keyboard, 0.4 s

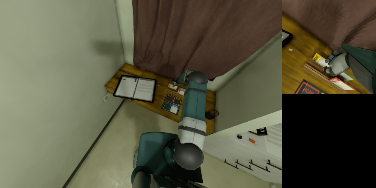R 372 823 686, -14 99 1, 47 6 88, 15, tips 15 32 124, 21 61 126, 4 62 126. Base. Camera 1734, 0 82 57, 100 0 0

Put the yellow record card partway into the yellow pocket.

> d9 f2 w25 q1 l1
